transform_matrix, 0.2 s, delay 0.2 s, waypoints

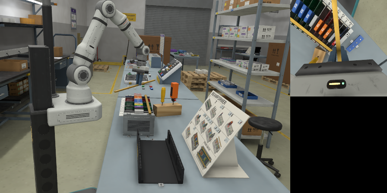R 479 73 211, -13 -6 -99, -38 93 0, 13. Base. Camera -250 -1379 549, 46 85 -26, 88 -46 5
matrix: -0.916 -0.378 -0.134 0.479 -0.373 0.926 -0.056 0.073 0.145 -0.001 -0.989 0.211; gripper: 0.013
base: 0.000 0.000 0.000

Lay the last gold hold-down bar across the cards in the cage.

matrix: -0.754 -0.645 -0.125 0.415 -0.634 0.764 -0.115 0.016 0.169 -0.008 -0.986 0.211; gripper: 0.000
base: 0.001 0.000 0.000
